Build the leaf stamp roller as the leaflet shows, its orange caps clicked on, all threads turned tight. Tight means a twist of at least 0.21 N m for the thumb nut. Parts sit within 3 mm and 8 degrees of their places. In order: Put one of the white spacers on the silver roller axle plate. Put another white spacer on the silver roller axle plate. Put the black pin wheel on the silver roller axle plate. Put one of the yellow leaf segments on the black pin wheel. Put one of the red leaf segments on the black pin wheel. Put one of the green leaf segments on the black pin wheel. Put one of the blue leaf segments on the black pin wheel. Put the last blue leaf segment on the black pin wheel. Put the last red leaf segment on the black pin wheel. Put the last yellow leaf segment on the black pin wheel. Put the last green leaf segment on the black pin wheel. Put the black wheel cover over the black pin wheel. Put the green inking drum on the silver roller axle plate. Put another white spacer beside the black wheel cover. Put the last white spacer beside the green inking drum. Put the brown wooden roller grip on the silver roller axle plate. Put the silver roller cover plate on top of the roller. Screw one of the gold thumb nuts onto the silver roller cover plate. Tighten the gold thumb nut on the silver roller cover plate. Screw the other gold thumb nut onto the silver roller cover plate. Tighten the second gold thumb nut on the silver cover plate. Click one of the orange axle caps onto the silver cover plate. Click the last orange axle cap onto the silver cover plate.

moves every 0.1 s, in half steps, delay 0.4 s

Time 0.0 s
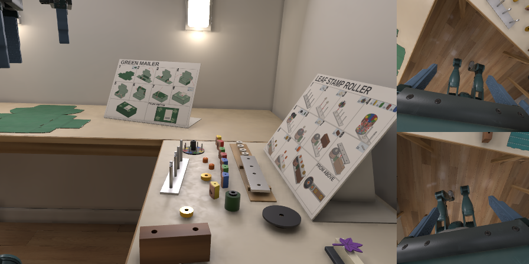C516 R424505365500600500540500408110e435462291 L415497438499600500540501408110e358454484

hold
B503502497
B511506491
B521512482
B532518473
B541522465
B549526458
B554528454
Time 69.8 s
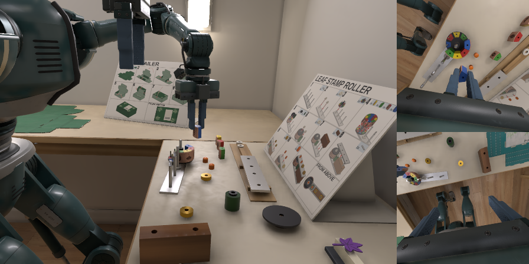C516 R469505382500600500504500400110e452462309 L495550442501600500590499544017e466473508

L496516499
L500508500
L499504502
hold
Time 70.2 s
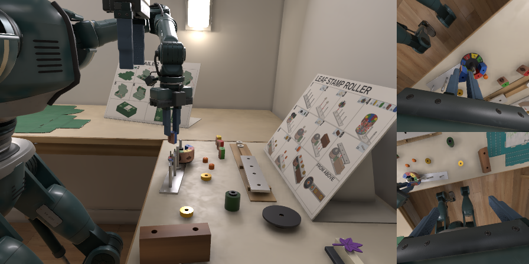C516 R469505382500600500504500400110e452462309 L480556445500600500578500562017e463474513

L500500500
hold
hold
L501504498500498500500
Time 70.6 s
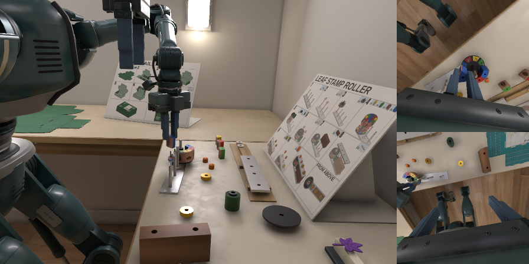C516 R469505382500600500504500400110e452462309 L479559445500600500577500564017e464474512

L503508499
L503510499
L500510500
L500512500
L502512501
L504510501
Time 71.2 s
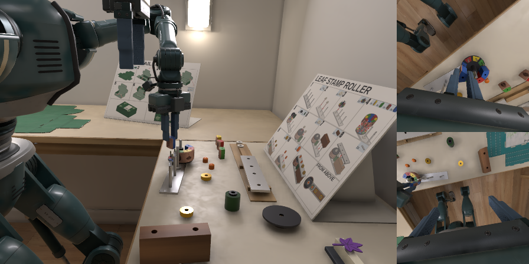C516 R469505382500600500504500400110e452462309 L480560445500600500576500564017e464474512

L503510499
L500510500
L500510500
L500510500
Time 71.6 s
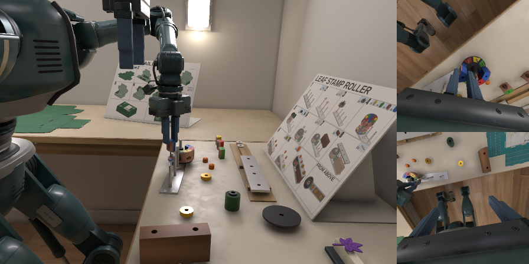C516 R469505382500600500504500400110e452462309 L480562445500600500576500564017e465476512

L500510500
L500510500
L500510500
L500510500
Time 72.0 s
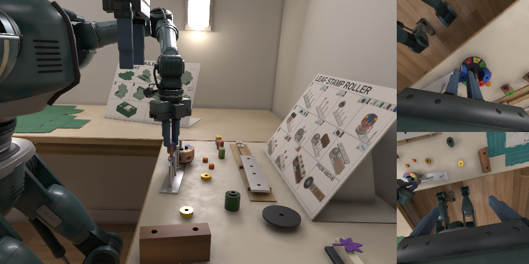C516 R469505382500600500504500400110e452462309 L480564445500600500576500564017e465477511

L500510500
L500510500
L500510500
hold
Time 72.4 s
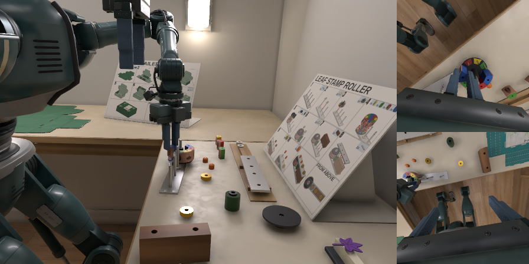C516 R469505382500600500504500400110e452462309 L480566445500600500576500564017e466478511

hold
hold
L500500500500500500504
hold
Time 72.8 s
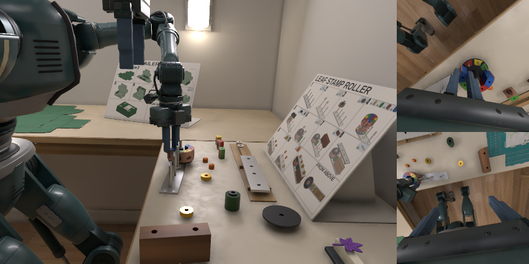C516 R469505382500600500504500400110e452462309 L480569445500600500576500564017e466479510

L500494500
L500482500
L501460503
L502438504500502500500
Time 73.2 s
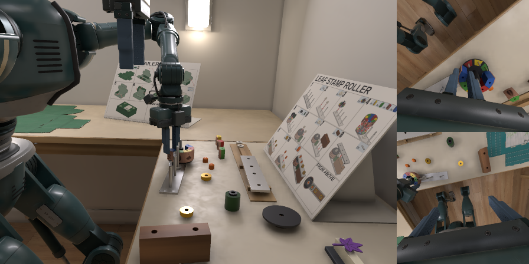C516 R469505382500600500504500400110e452462309 L480569445500600500576500564021e466480510

L519436518500508500500
L549458542500514500500
L569480561500518500500e476498535
L577494569502522501500
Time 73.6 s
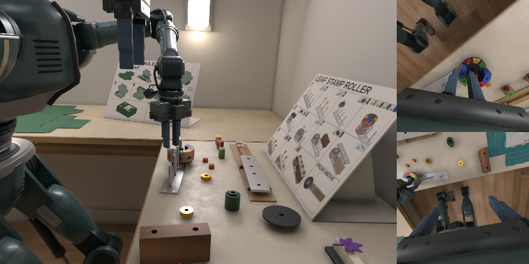C516 R469505382500600500504500400110e452462309 L480563445500600500577500564021e465477511

L577498572502522501500
L577500572500522500500
L578502570500522500500
L577508569501522498500
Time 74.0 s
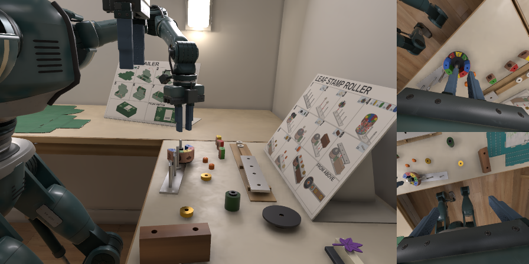C516 R469505382500600500504500400110e452462309 L491555455500600500583500556021e460474518

L569520561501520498500
L554532549501518498500
L538536533501514498500
L520530516501508498500
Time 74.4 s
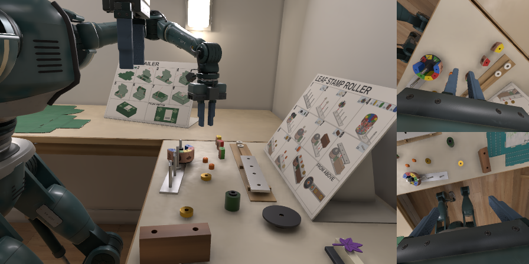C516 R469505382500600500504500400110e452462309 L507555471499600500591501541021e458478522

L509520508
L503508502
L500502500
hold
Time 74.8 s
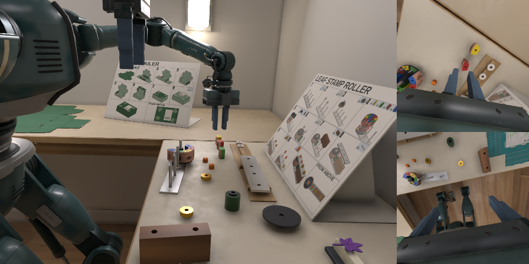C516 R469505382500600500504500400110e452462309 L518562480500600500595500531021e459483522

hold
L500512500500500500507e502500497
L500526500e502504497
L499536502
L502536501
